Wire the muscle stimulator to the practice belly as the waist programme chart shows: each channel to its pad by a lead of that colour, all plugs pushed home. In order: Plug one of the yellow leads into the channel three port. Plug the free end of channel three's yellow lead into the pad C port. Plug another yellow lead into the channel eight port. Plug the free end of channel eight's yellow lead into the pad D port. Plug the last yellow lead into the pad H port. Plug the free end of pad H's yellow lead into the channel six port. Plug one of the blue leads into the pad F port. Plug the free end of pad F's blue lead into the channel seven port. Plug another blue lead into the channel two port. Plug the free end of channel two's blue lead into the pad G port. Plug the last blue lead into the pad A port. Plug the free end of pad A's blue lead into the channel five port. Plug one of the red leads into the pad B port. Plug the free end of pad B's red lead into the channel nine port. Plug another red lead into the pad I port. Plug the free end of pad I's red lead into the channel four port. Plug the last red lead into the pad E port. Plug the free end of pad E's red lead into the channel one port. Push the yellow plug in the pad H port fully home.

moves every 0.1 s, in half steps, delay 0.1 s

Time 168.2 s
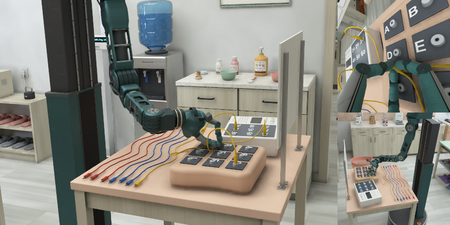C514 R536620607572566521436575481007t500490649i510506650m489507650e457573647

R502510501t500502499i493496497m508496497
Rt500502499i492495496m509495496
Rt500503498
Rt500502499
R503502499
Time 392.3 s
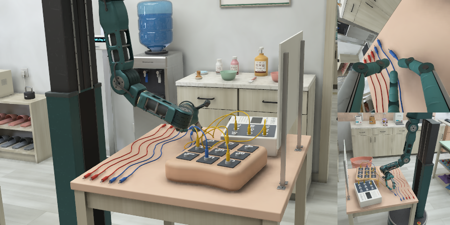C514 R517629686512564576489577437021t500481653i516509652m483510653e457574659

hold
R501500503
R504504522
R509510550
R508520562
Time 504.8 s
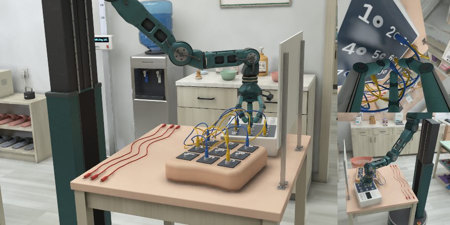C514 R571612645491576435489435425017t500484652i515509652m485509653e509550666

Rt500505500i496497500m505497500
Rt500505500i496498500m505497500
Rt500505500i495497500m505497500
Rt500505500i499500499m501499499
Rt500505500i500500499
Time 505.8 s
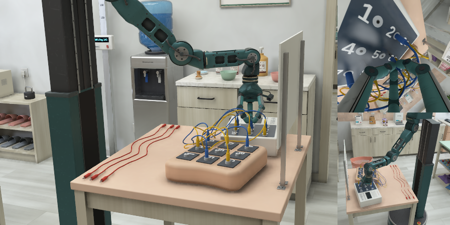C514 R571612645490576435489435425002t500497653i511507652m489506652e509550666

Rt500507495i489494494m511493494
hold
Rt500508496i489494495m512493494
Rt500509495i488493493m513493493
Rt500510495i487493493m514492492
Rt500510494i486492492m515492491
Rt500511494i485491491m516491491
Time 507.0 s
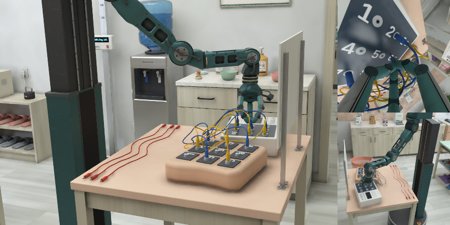C514 R571612645490576435489434425000t500498652i510506652m491505653e509550666

hold
R501504498497500491500t500512492i483490488m518490487
R501504498497500483500t500502496i490494493m510494493
R498504499497498486500t500489499i501501498m499501498
Rt500484501i507504500m493504500
R503502499501500498500t500486502i507504501m492504501
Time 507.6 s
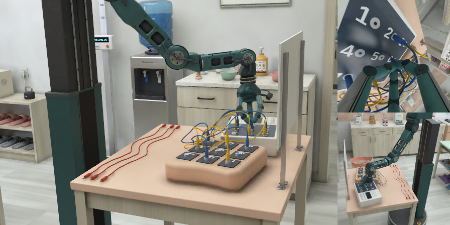C514 R571613644497575434484434426006t500490651i511506651m490506651e504555666

Ri507504502
R500500500i503502501m497502501
Rt500499500
hold
hold
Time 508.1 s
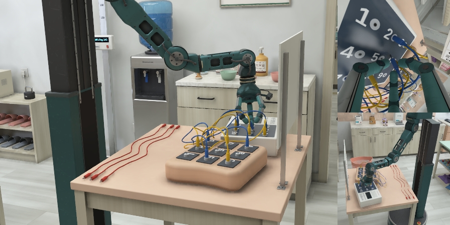C514 R572613644497575434483435426021t500482653i517510652m483510652e504554666

R499502497502500494500
R499506494505500486500
R497506493507498483500
R497506493507498483500
R497506493507500483500
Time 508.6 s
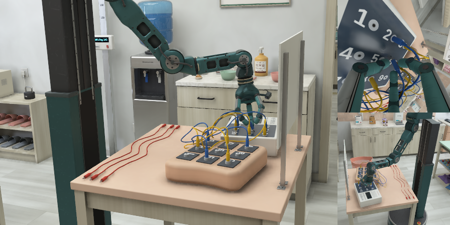C514 R571614644505578437478439424021t500481652i517510652m483510653e498559664

R498506492506500485500
R501504496505500489500
hold
hold
hold
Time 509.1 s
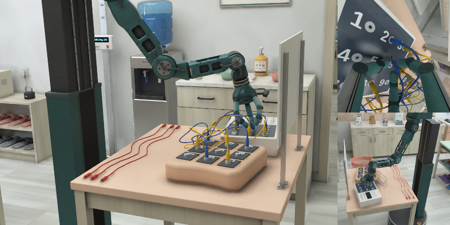C514 R572615643512579441472445421021t500481652i517510652m483510653e494562663

R499502497498500496500
R499502494497500491500
R497504493498500489500
R497504493498500489500t500503500i498499500m503499500
Rt500504500i496498500m504498500
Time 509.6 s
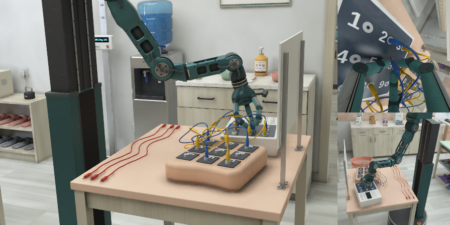C514 R571616642517578439469446422021t500481652i517510652m483510653e490564663

R500500500499498497500
Rt500503499i496498498m505497498
Rt500502500i499499500m502499500
Rt500504500i496498500m504498500
Rt500502499i498499499m502499499
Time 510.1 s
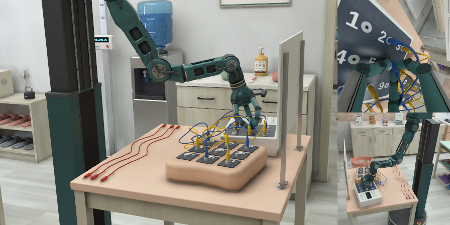C514 R571616641519577439469446422012t500486652i513508652m488507652e489565663

Rt500506497i492495496m508495496
Rt500510495i487493493m513492492
Rm513492493
hold
hold
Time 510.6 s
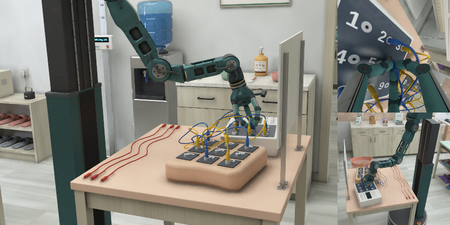C514 R571616642519577439469446422007t500490651i512507652m490506652e489565663

hold
R499498497
R501494498
R500488500
R500484500
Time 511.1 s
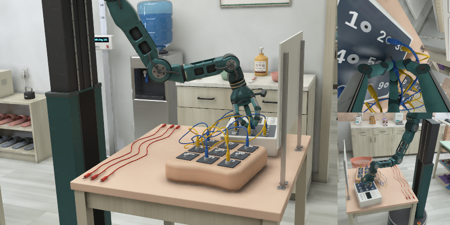C514 R571615641519577439469446422007t500490651i512507652m490506652e489565663

hold
R500496500
hold
hold
R500496500501496506500t500509496i485492492m514492492
R501492503503492514500t500511495i484491491m515491491
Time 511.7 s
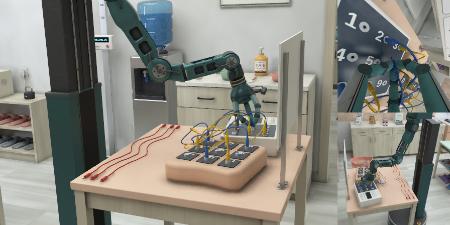C514 R571613641519577439469446422007t500490651i512507652m490506652e490564663

R501488506504486522500t500511494i484491490m515491490
R500488507505480528500i483490490
R500488510506476533500m516491490
R500490510507474539500
R502494511507476539500
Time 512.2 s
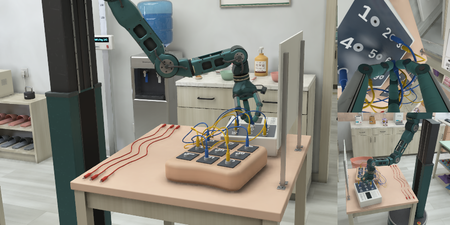C514 R571610643509583445496445417006t500490651i512507652m491505652e501557662

R502500511507476536500
R502504511504478532500
R502504508505482528500
R501504506504488519500
R502502504504492512500
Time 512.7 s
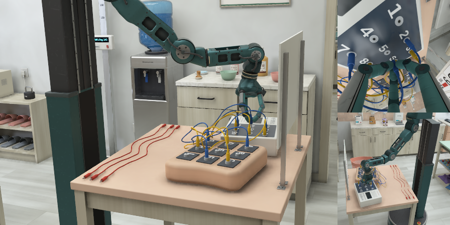C514 R571611646494586449528452417006t500490651i512507652m491505652e514545662

hold
hold
R497500501
hold
hold
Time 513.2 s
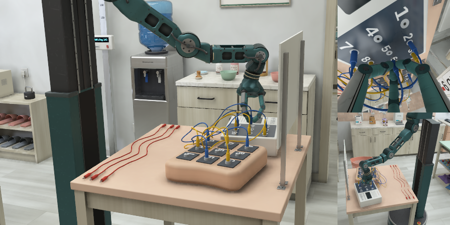C514 R571611647493586450532454417006t500490651i512507652m491505652e516543662

hold
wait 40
R500506500503502499500
R500510500504504498500
R500510500504504498500
R500510500
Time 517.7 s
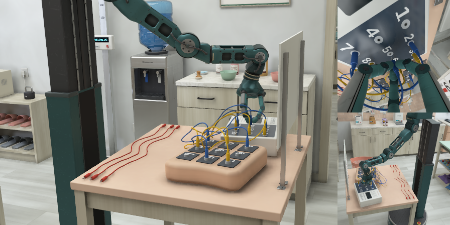C514 R571613647492587451530456415006t500490651i512507652m491505652e516543662

R500508500
R500508500
R500506500
R500506500
hold
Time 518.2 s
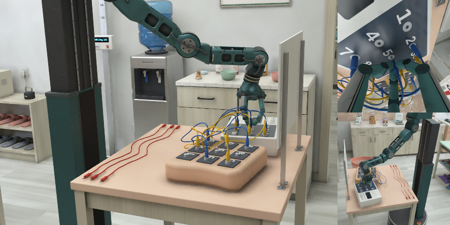C514 R571615647492587452529456415006t500490651i512507652m491505652e516543661

hold
hold
R498504499t500515491i478487485m521488485
R498508499t500516490i476486483m522487484
R499510497
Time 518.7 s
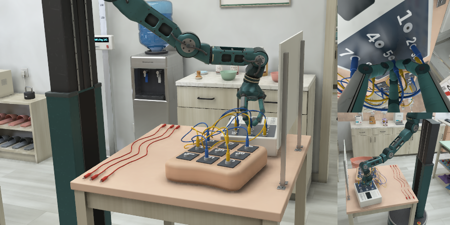C514 R571615647493587452529456415005t500491651i511507652m491505651e516542661

R499512497t500516491
R498514496500500500500
R499512497
R498512496
hold
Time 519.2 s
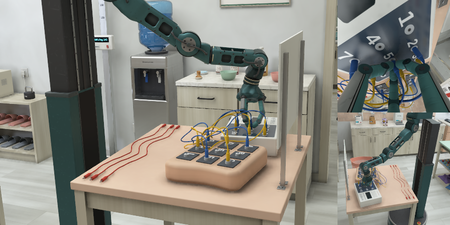C514 R571617647493587452529456415005t500492650i512507652m491505651e517542661

hold
R499512497t500518489i473484480m526485481
R498514496t500520487i470483477m528484478
R498516496m528484477
Rt500520487i470483476m528484477
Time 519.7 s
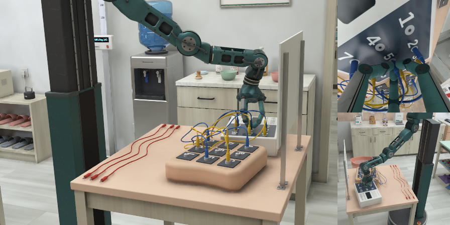C514 R571617647493587452529456415004t500492650i512507652m491505651e517541661

R498516496
hold
R498512496
R498510496
hold
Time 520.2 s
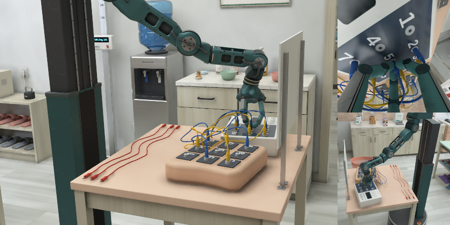C514 R571617647493587452529456415004t500492650i511507652m491505651e517541661

hold
R498506496t500519489i471483479m527485479
R498502496t500517490i473484481m525486481
Rt500511493i480488486m518489487
R498502496t500499499i493496495m504497496
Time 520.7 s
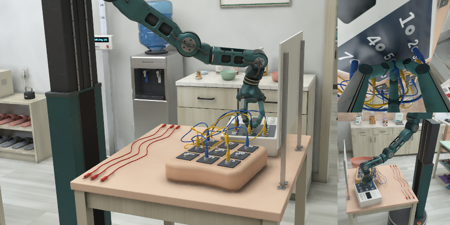C514 R571617647493587452529456415004t500492650i512507652m491505651e517542661

Rt500491502i503502500m494503501
Rt500490503i504502501m493504502
Rt500490503i504503501m493504502
R501500498498502499500i504502501m493504501
R501496498491512492500t500494501m494504500
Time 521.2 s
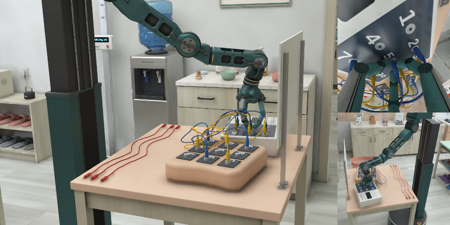C514 R571617646493587452529455415020t500483652i516509652m484509653e516542661

R501492498483524486500t500494501m495503500
R501490498479532481500
R502488497478532480500t500498500
R502488497478532480500t500501500m501500500
R501490498478530482500t500504500i497498500m502499500
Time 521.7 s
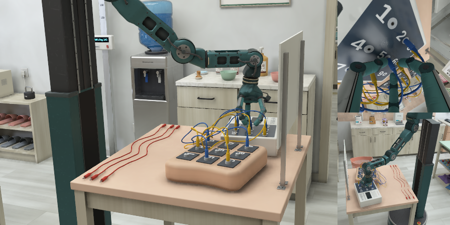C514 R571614645491579439498439421028t500477653i517510653m479512653e510549665

R499494497486518488500t500501500i495497500m505497500
hold
Ri495497500m505497500
Rt500502499i495497500m505497500
Ri495497500m505497500
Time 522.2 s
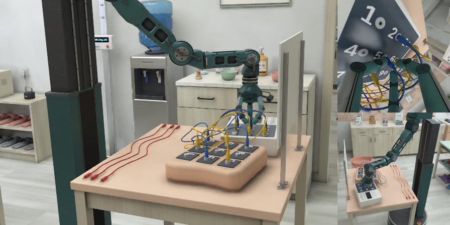C514 R571613645490576435489435425020t500476654i511507653m485509653e509550666

Ri495497500m505497500
R501500498i494497499m505497499
Ri494497499m505497499
Ri499499499m505497500
hold
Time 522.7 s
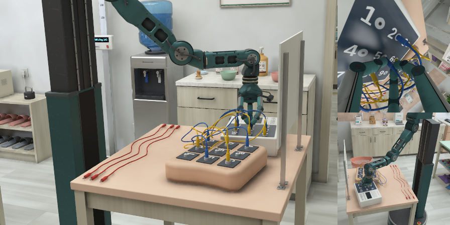C514 R571613645491576435489435425011t500476653i507504654m492505653e509550666

Rm505497500
Rt500503499i497498499m502499499
Rt500509497i490494495m508495495
Ri489494494m509495494
Rt500510496i489494494m509495494
Rt500511496i489493493m510494493
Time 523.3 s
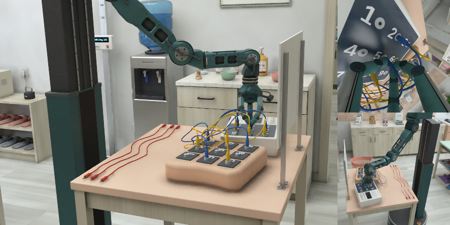C514 R571613645491576435489435425008t500477653i506503653m494503653e509550666

Ri488493493m511494493
Rt500512495i487492492m512493492
Rt500513495i486492491m513493492
R499502497t500514494i485491490m514492491
R498506496t500515494i484491489m515491490
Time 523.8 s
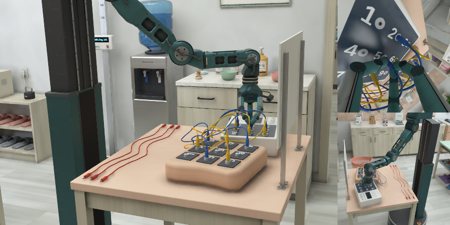C514 R571613645491576435489435425007t500477653i505503652m495503652e509550666

R499510494
R499514494t500516493i482490487m517490488
R497518493t500517492m518490487
R497522493t500518492i481489486
R497526491
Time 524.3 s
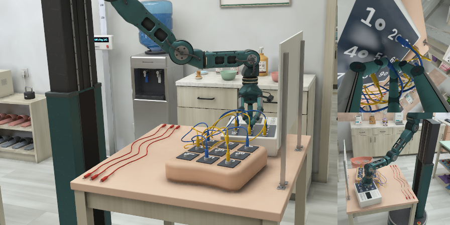C514 R571614645491576435488435425006t500477652i505503652m495503652e510549666

R498526492
R497522493
R499520494
R499514494
R499506494
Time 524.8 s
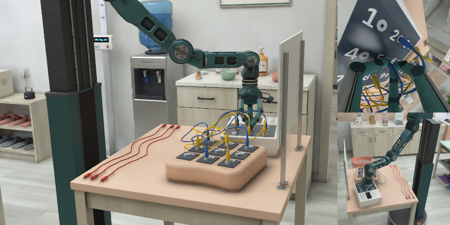C514 R571615645491576436488435425006t500478652i505503652m495503652e510549666

hold
R499506494
hold
hold
Rt500517493
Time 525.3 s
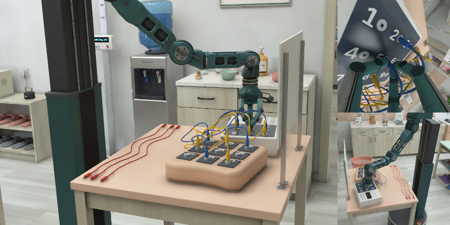C514 R571615645491576436489435425006t500478652i505503652m495503652e510550666

Ri483490488m517490488
Rt500512495i492495493m508495493
Rt500507499i505503499m495503499
Rt500504500i511506501m489506501
Ri512507501m488507501
R497504493t500504499i510506501m490506501
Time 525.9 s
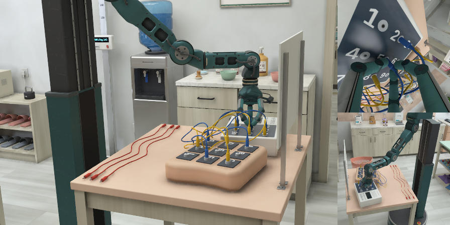C514 R571615646491576436489435425020t500479653i515509652m485509652e510550666

R498496499i504502501m496502501
R500476510t500504499
R503456524497496501500i499499500m501499500
R504444529498486499500t500503500
R500442517494472498500t500500501
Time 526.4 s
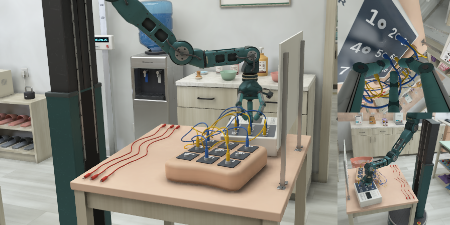C514 R572608649494575435492434425021t500483652i517510653m483510652e508551668

R498440482482456497500t500498501
R491442443470446498500t500498500
R475450410462444503500
R455460393460444509500
R434472391461448517500
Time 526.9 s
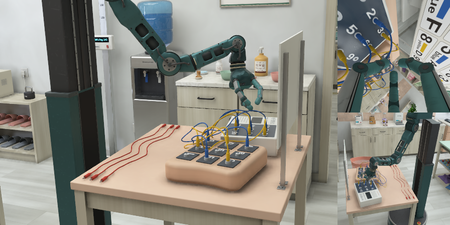C514 R568593633527557423523418447021t500481652i517510653m483510652e493563666

R418482397464454524500
R405492405469460527500
R398496412474466531500
R392500420478470531500
R388502427482474533500
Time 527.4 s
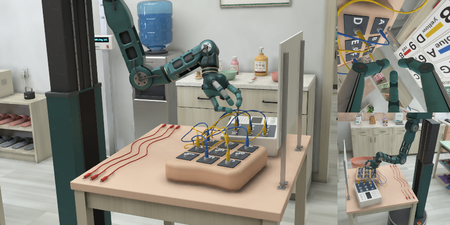C514 R544590609544547423556419483022t500481652i517510653m483510652e468572660

R382504435483478535500
R380506441485480539500
R380510448488480542500
R378516454489480548500
R378526462490482554500
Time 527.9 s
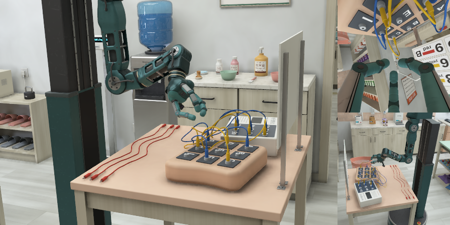C514 R513592594541554427583444506022t500481652i517510653m483510652e448574664

R380538470493482559500
R384548478497480564500
R390558487503478570500
R396562496507478571500
R403562503511478571500
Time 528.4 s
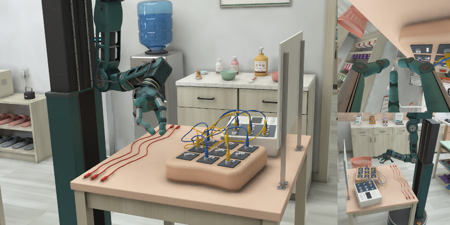C514 R482605590519572433597498525022t500481652i517510653m483510652e437573673

R408562507514480571500
R413558510518480569500
R416552512522480566500
R422544511523480565500
R437538507522480559500
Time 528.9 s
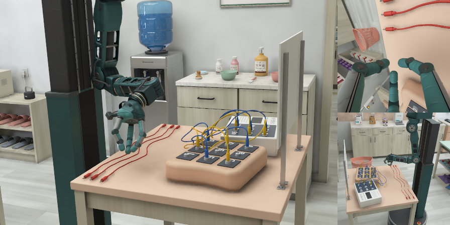C514 R458620592482583447575546547022t500481652i517510653m483510652e435572677

R456532501522480549500
R473526496519480535500
R487518494516484523500
R495510497506492512500
hold
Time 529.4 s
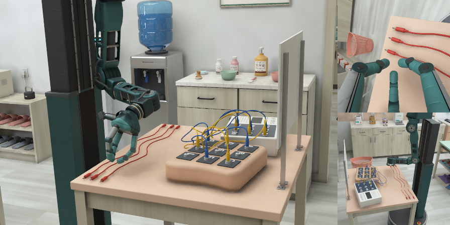C514 R451626592464582455551557564022t500481652i517510653m483510652e437573677

hold
hold
R487508486501488498500
R473516472500474500500
R468520468500466500500
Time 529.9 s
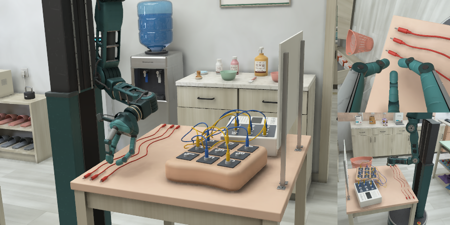C514 R448627589468582453545557568022t500481652i517510653m483510652e437572680

R472522471498464499500
R475526476498472499500
R481530482498482499500
R492528487
R499522494497494501500
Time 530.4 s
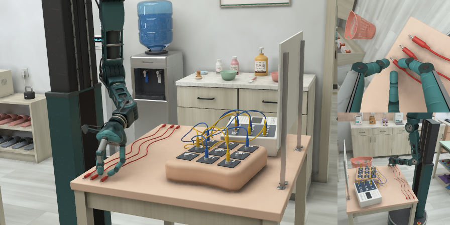C514 R443634583479582447531557576022t500481652i517510653m483510652e443571685

R507512497493492503500
R510508500487490505500
R510506500478488507500
R509506501473488508500
R508510503473496508500
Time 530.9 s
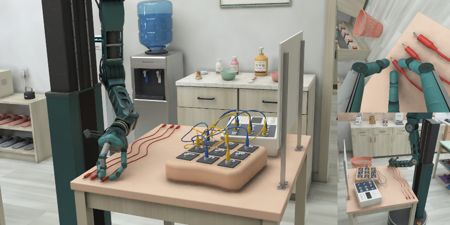C514 R445636583480572434521569569020t500481652i516509652m484509652e442571686

R502512504478502507500
R499512502488502504500
R498510499497502501500t500502500i500500501m500500501
R498510499t500503499i498499500m501499500
R498512499t500506498i494497498m505497498
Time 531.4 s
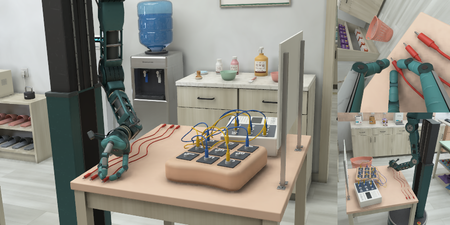C514 R445637583478564427519577561016t500483652i513508651m486508651e441572683

Rt500509496i491495495m509495495
Rt500505498i495497498m505497498
R499510502t500504498i493496497m507496497
R499510502t500499501i496498499m504498499
R499512502t500502499i494496497m506496497
Ri493496496m507496496
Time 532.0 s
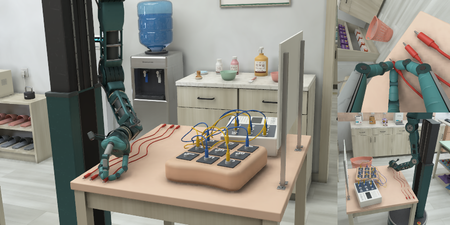C514 R445637583477564426519577561006t500490649i510506650m489506650e441572682

hold
hold
R497504501m507496497
R497496501
R498486499500504500500
R500476500500508500500
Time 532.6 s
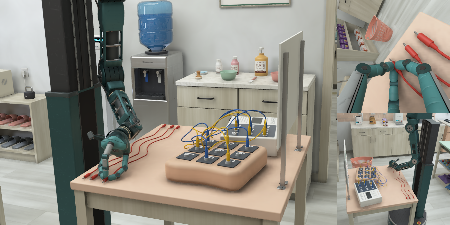C514 R445636583477564427520576561006t500491648i510506650m489506650e440572683

R500468500500512500500
R500466500500514500500
R500478500
R500492500
hold
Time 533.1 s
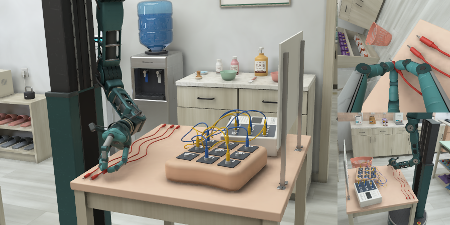C514 R445630583471564429525576560006t500491648i510506650m489506650e438571683

hold
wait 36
R504496501503502499500
R525474503515506493500
R549452510528510488500t500503499i490494494m511494494
R568438518537512485500t500503498i489494493
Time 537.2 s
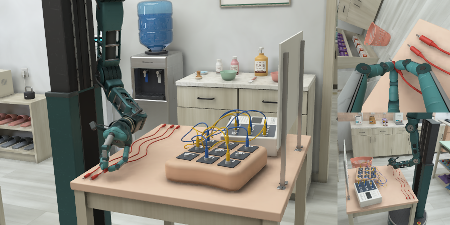C514 R448626583471570434529572564005t500492648i510506650m489506650e436571682

R575436525540512481500
R578440535535510481500
R576446545528510481500i489494494m511494494
R574450554522510479500
R574454559516508477500
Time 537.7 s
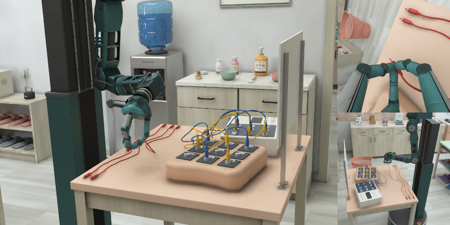C514 R468611593480590460545544577003t500494647i510506650m489506650e438573673

R573458560510506478500
R573460560507502476500
R574460559504498473500
R576462555504496473500
R580464550504492473500
